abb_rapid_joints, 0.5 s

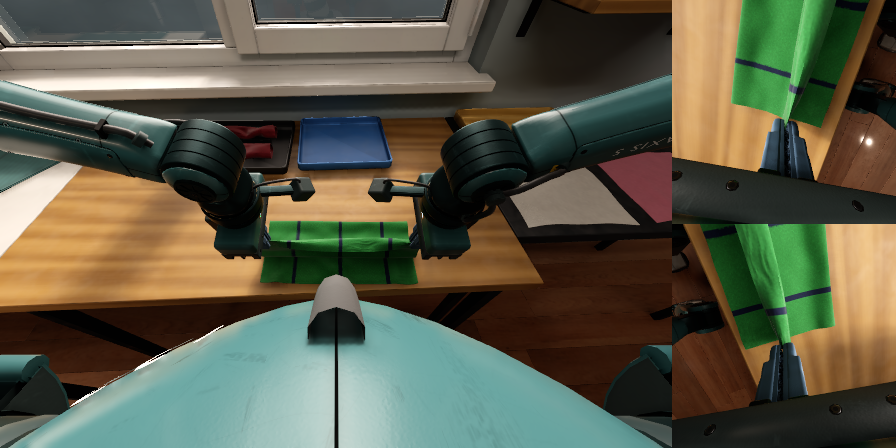R joints 118 40 -120 136 -98 68 4, 349 -139 81, 24 0 -97, 97 1 24, 2. L joints 109 40 -111 135 81 -75 6, 348 125 80, 24 1 -97, -97 -1 -24, 2. Torso joints 313. Base. Head 0 52. Camera 105 0 434, 62 0 -78, 0 -100 0
T_ROB_R: MoveAbsJ [118.2,40.1,-120.2,136.2,-97.6,68.0,4.3], vmax, fine, tool0;
T_ROB_R: g_MoveTo 1.6;
T_ROB_L: MoveAbsJ [109.0,39.9,-110.5,135.0,80.8,-75.4,5.9], vmax, fine, tool0;
T_ROB_L: g_MoveTo 2.2;
Set_torso [312.6];
Set_base [0.0,0.0,0.0];
Set_head [0.1,51.6];

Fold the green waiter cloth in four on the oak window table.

T_ROB_R: MoveAbsJ [121.0,39.4,-117.2,123.3,-82.5,70.6,-11.9], vmax, fine, tool0;
T_ROB_R: g_MoveTo 0.0;
T_ROB_L: MoveAbsJ [112.0,39.4,-107.0,121.9,94.5,-77.6,-9.0], vmax, fine, tool0;
T_ROB_L: g_MoveTo 1.0;
